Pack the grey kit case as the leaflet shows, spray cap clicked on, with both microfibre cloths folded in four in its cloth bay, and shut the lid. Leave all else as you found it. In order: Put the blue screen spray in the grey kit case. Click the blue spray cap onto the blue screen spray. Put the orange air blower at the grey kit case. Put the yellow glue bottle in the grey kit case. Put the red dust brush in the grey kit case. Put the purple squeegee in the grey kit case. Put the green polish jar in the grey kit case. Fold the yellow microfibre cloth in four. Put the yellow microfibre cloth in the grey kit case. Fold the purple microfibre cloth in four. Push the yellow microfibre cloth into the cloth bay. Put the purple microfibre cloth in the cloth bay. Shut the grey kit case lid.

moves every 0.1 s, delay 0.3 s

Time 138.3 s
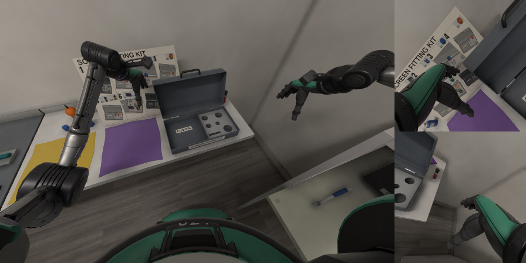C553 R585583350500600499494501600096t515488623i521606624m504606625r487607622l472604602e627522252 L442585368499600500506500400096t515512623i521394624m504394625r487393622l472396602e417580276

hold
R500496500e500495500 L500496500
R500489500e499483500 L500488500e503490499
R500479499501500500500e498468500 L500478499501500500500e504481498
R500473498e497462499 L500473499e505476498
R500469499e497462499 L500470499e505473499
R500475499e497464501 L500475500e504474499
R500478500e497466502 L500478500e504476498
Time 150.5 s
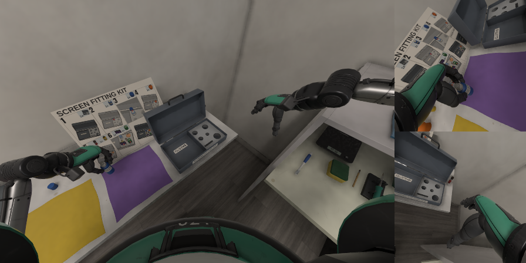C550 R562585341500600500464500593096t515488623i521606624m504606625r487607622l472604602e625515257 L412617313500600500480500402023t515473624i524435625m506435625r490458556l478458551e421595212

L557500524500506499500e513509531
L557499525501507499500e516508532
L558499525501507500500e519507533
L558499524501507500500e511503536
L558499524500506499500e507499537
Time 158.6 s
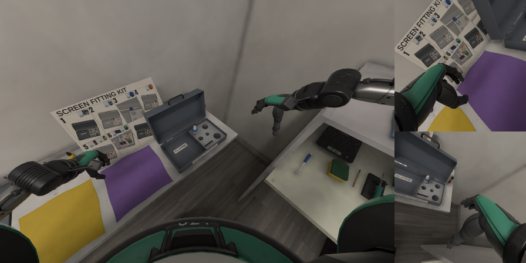C550 R562585341500600500464500593096t515488623i521606624m504606625r487607622l472604602e625515257 L407618306502600500528500404037t515479624i523428626m506427625r490460566l479461560e387562203

L438501477499485501500e525517491
L437501487500487501500e511515504
L436502497500488501500
L437505508500489501500
L440511515499491501500
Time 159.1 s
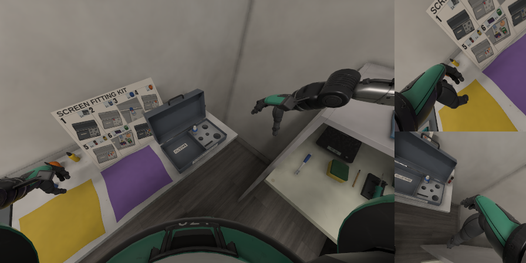C550 R562585341500600500464500593096t515488623i521606624m504606625r487607622l472604602e625515257 L376618293501600500551500414037t515479624i523428626m506427625r490460566l479461560e404570189

L450526516500493501500
L462538513500495501500
L477540508
L489531505
L497518501
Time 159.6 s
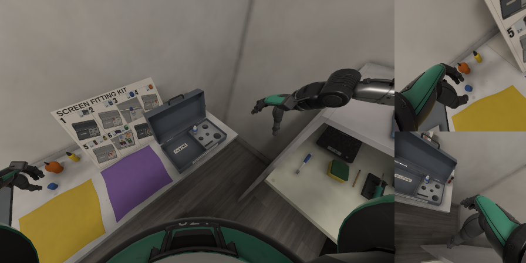C550 R562585341500600500464500593096t515488623i521606624m504606625r487607622l472604602e626515257 L347625298501600500564500423037t515479624i523428626m506427625r490460566l479461560e398574200

L500507500
hold
hold
L500502500
L501508501
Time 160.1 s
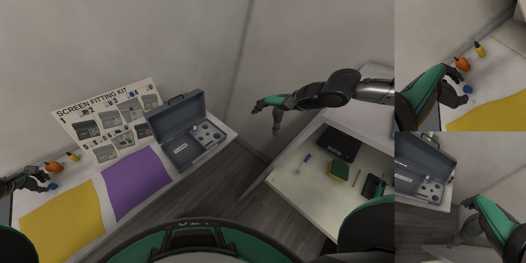C550 R562585341500600500464500593096t515488623i521606624m504606625r487607622l472604602e626515257 L342636299500600500564500424037t515479624i523428626m506427625r490460566l479461560e397577206

L501514501
L501517501
L500515501
L501509501
hold
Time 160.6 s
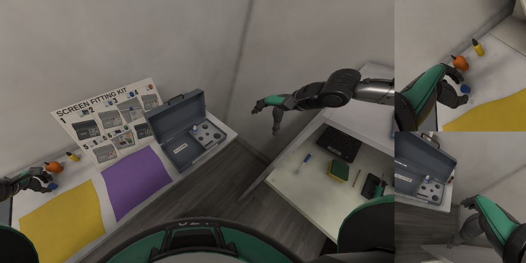C550 R562585341500600500464500593096t515488623i521606624m504606625r487607622l472604602e626515257 L343640300500600500565500424037t515479624i523428626m506427625r490460566l479461560e397578207

hold
Lt500497500i500503500m500503500
Lt500494500i500506500m500505500
Lm500505500
Lt500495500i500506500m500505500
Lt500496500i500506500m500505500
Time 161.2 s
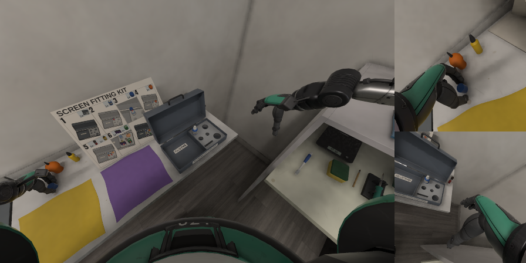C550 R562585341500600500464500593096t515488623i521606624m504606625r487607622l472604602e626515257 L343643300500600500564500424036t515479624i523428626m506428625r490460566l479461560e398579208

Lt500496500i500506500m500505500
Lt500496500i500506500m500505500
Lt500501500i500501500m500505500
Lt500492498i499504499m500503499r500500499l500500499
Lt501484495i499507497m500505497r500500497l500500497
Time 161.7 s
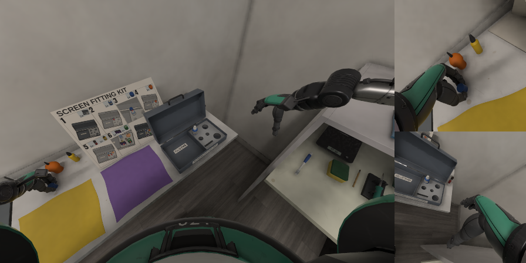C550 R562585341500600500464500593096t515488623i521606624m504606625r487607622l472604602e626515257 L343643300500600500564500424020t515471625i524438626m506436625r490460566l479461560e398579208

Lt502480494i499508497m500506496l501500497
Lt502482494r500500497
Lt502482495i498509497m500509497r500500497l501499498
Li498510497l501500498
Lr500500497l500500498
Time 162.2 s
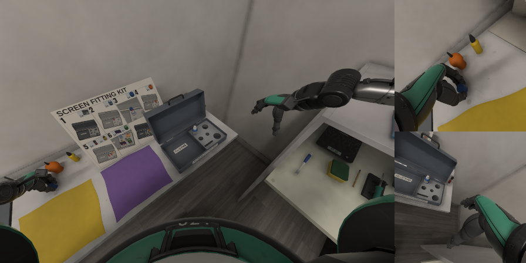C550 R562585341500600500464500593096t515488623i521606624m504606625r487607622l472604602e626515257 L343643300500600500564500424016t515470624i524440625m506437625r491460564l479461557e398579208

Lt502481494m499510496l500500498
L502493501r499500497l500500498
L506480502t502480493l500499498
L516466504500501500500i498510496r500499498l500499498e497492491
L529458508500502500500
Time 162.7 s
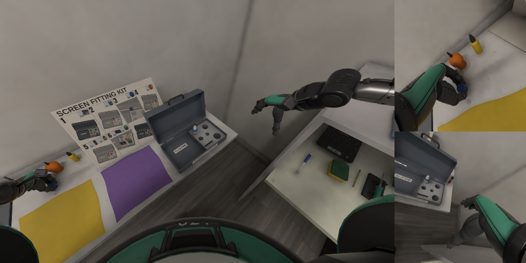C550 R562585341500600500464500593096t515488623i521606624m504606625r487607622l472604602e626515257 L343643300500600500565500424016t515470624i524440626m506438625r491460560l479460554e398579208

L543463513500503499500
L554477517500504499500r499499499l500499499
L561489519500505499500
L563496519500506500500
L563498519499506500500r500498499e504508509
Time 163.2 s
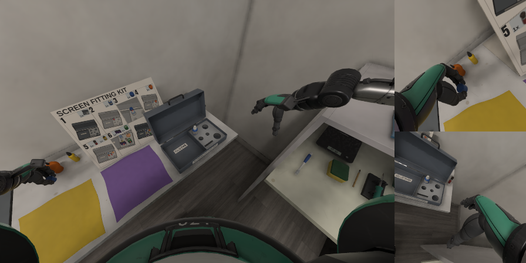C550 R562585341500600500464500593096t515488623i521606624m504606625r487607622l472604602e626515257 L354628303500600500563501422016t515469624i523440625m506438625r491459557l479459552e398577204

L563499519500506499500e503509513
L563499519500505499500e504511517
L563500519500505499500
L563498520500506500500
L563499519500506500500
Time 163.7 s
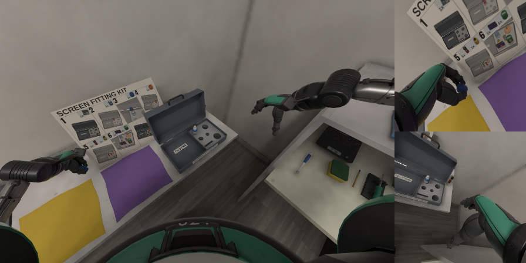C550 R562585341500600500464500593096t515488623i521606624m504606625r487607622l472604602e625515257 L385625313500600500555500417016t515469624i523440625m506438625r490457556l478458551e401581207

L563498519500506500500
L563499519500506499500
L563498519500506499500
L563499519500506499500
L563499519500505500500
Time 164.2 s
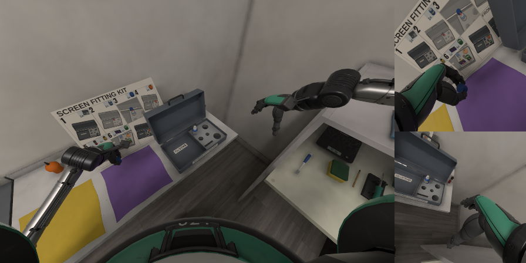C550 R562585341500600500464500593096t515488623i521606624m504606625r487607622l472604602e626515257 L417625323499600500547500412016t515469624i523440625m506438625r490457556l478458551e406590220

L563499519500505500500
L563498519500506499500
L562498519500506499500e532507534
L561498521500506500500e533503535
L560498526501506500500e525496544
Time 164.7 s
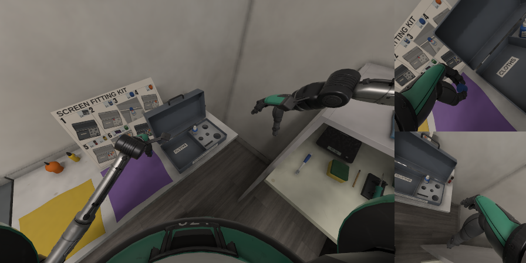C550 R562585341500600500464500593096t515488623i521606624m504606625r487607622l472604602e626515257 L449624333499600500539500408016t515469624i523440625m506438625r490457556l478458551e420598237

L557496533501506499500e513485555
L550496540500506499500e505475564
L540494548500505499500e510471561
L531493554500505499500e521472550
L523493551500505499500
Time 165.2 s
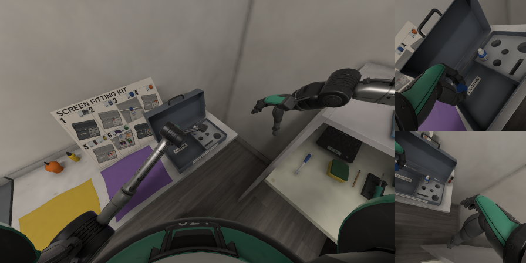C550 R562585341500600500464500593096t515488623i521606624m504606625r487607622l472604602e625515257 L479623346499600500529500404016t515469624i523440625m506438625r490457556l478458551e434597259

L515494541501504499500
L508496526
L503498512
hold
hold
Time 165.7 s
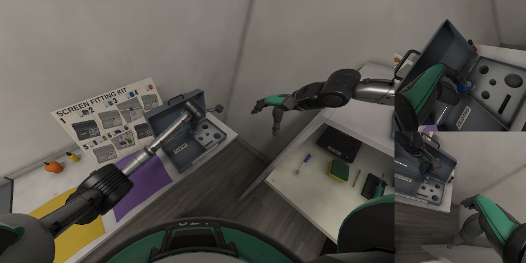C550 R562585341500600500464500593096t515488623i521606624m504606625r487607622l472604602e625515257 L494621370499600499521500402016t515469624i523440625m506438625r490457556l478458551e443584282

L499500500
Lt501481494i499510497m500511495
L500502500
L500505501500500501500
L500506501
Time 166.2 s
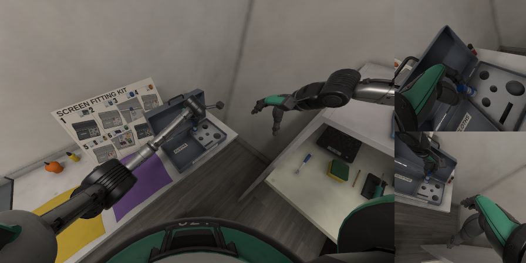C550 R562585341500600500464500593096t515488623i521606624m504606625r487607622l472604602e626515257 L495620373500600500520500402016t515469624i523440625m506438625r490457556l478458551e445583284

L500505501500500501500
L500505500500500501500
L500506500
L500506500
L500506500
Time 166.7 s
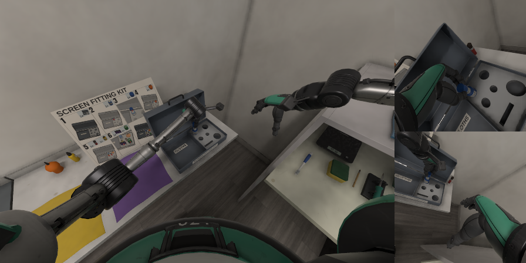C550 R562585341500600500464500593096t515488623i521606624m504606625r487607622l472604602e625515257 L495622373499600500520500402016t515469624i524440625m506438625r490457556l478458551e446583284

L500505500
L499506500
L499506500
L500506500
L500505500
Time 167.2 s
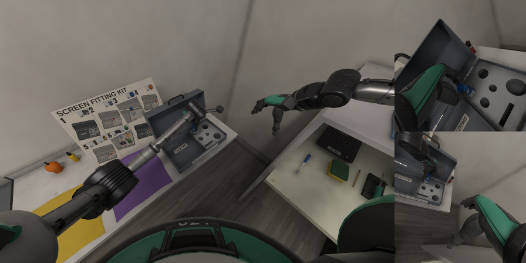C550 R562585341500600500464500593096t515488623i521606624m504606625r487607622l472604602e626515257 L495625373498600500520501402016t515469624i524440625m506438625r490457556l478458551e446583284

L500505499
L499507499
L499509499
hold
L499508500
